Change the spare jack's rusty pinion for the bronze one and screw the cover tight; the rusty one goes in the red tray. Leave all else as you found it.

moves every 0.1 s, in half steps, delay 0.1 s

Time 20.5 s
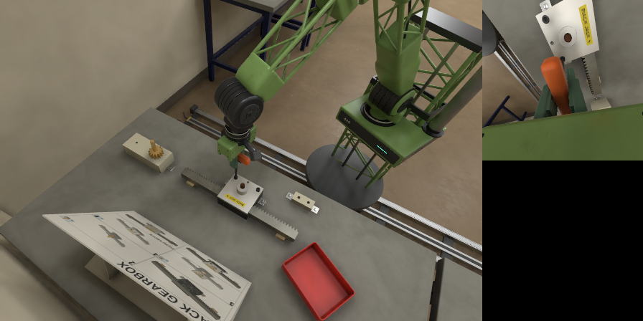C554 R503665361500600499449500414017e583536413

R500502500500416502500
R500502500500416502500
R498502500500422500500
R498502500500436500500
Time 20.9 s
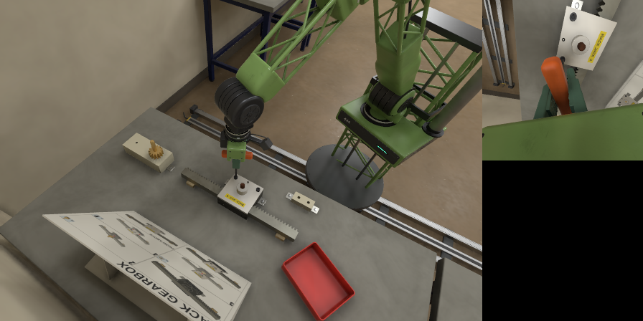C554 R503665361500600499509499400017e583536413

R498502500500454502500
R500502500500478502500
hold
hold
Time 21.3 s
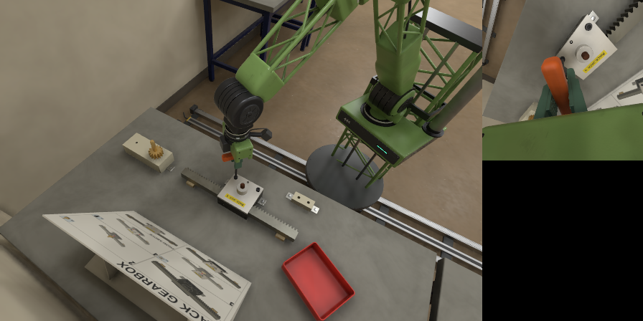C554 R503665361501600500536499407017e583536413

R498492500500504500500
R500484500500516500500
R500484500500544502500
R500494500500568502500
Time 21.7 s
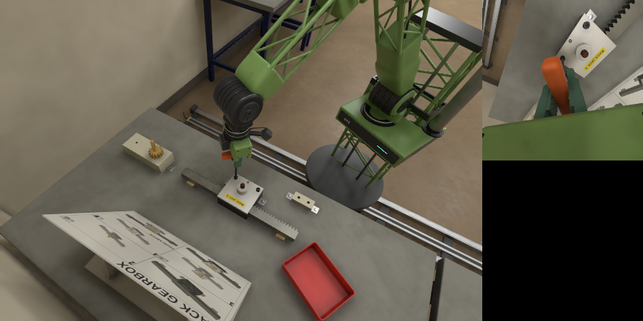C554 R503663361501600500527499404017e584536413

R500502500500578500500
R500502500500582500500
R500500500500582500500
R500500500500580500500
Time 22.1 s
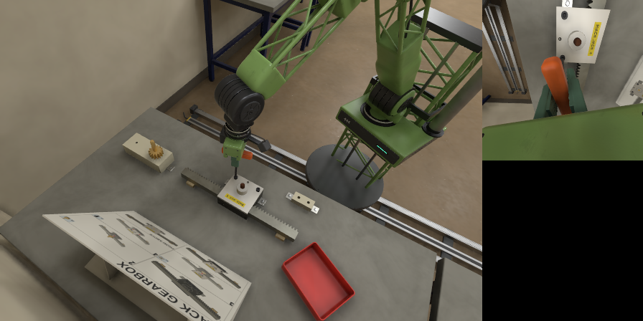C554 R503663361500600500460500408017e584535413

R500498500500578500500
R500500500500578500500
R500500500500578500500
R500500500500578500500
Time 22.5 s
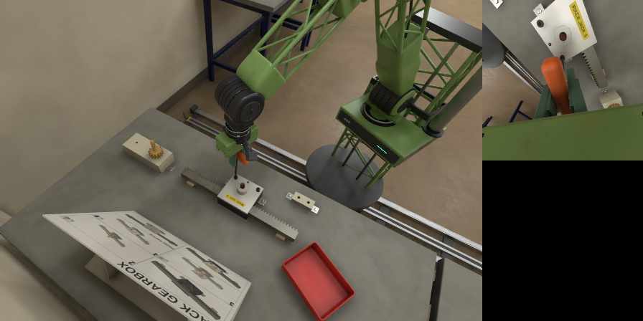C554 R503662361500600500415500447017e584535413

R500500500500578500500
R500500500500578500500
R500500500500578500500
R500500500500576500500
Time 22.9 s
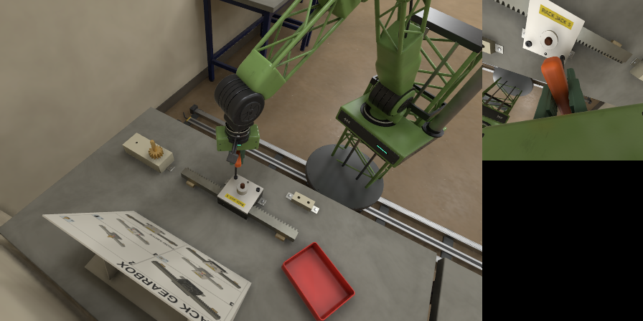C554 R503663361500600500400500497017e584535413

R500504500500550500500
R500510500500520500500
R500512500
R500508500
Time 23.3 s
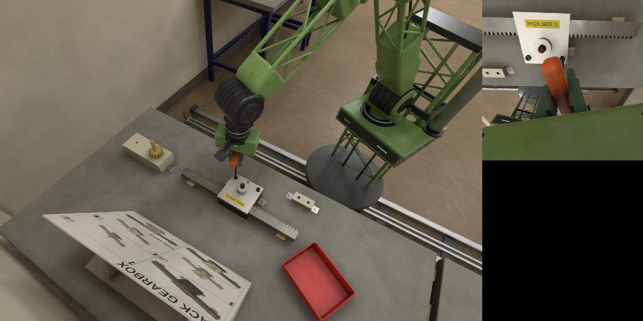C554 R503664361500600500404500527017e584536413

R500504500
hold
hold
R500502500500466500500
R500500500500432500500
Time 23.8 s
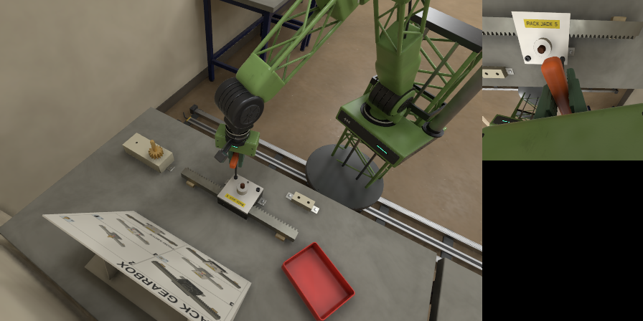C554 R503665361500600500403500524017e584536413

R500500500500420500500
R500502500500420500500
R500502500500420500500
R500502500500420500500
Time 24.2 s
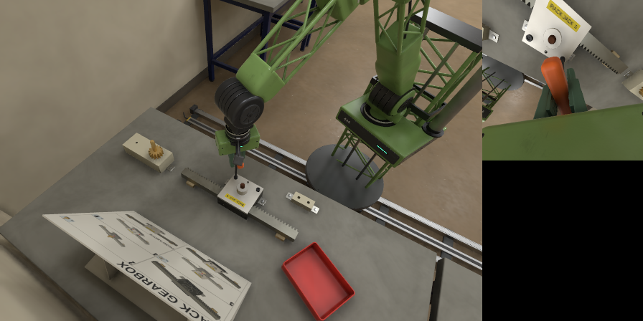C554 R503665361500600500407500464017e584536413

R500502500500420500500
R500502500500420500500
R500500500500420500500
R500500500500420500500
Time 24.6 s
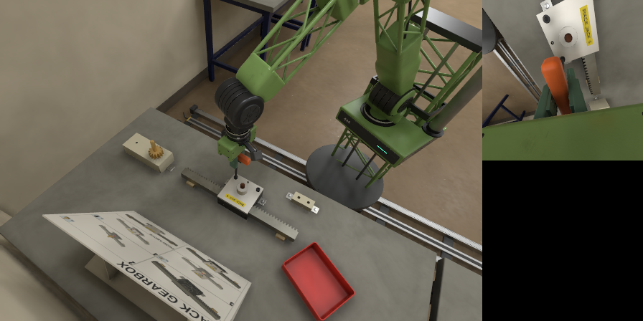C554 R503665361500600500451500413017e584536413

R500500500500420500500
R500500500500420500500
R500500500500420500500
R500502500500420500500
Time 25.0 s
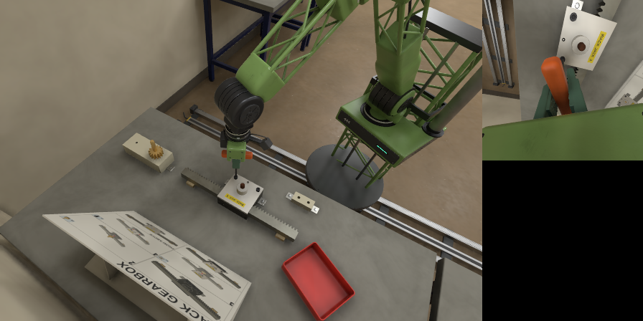C554 R503665361500600500510500401017e584536413

R500502500500420500500
R500502500500420500500
R500502500500420500500
R500502500500422500500
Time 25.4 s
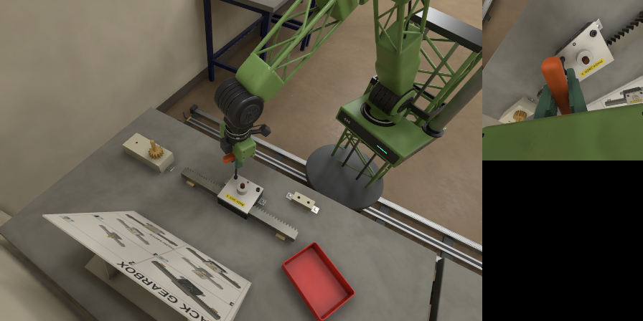C554 R503665361501600500566499425017e583536413

R500502500500422500500
R500502500500420500500
R500500500500420500500
R500500500500420502500
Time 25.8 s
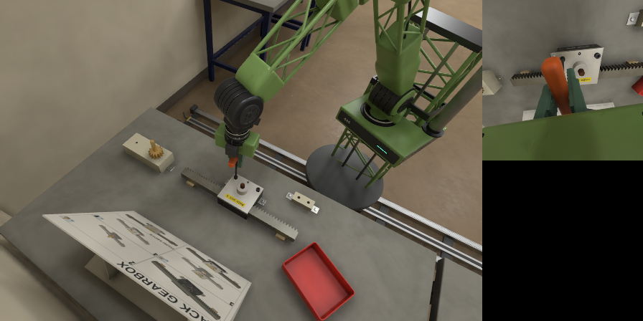C554 R503664361501600500597499476017e583536413

R500500500500420502500
R498502500500420500500
R498502500500420500500
R500502500500420500500
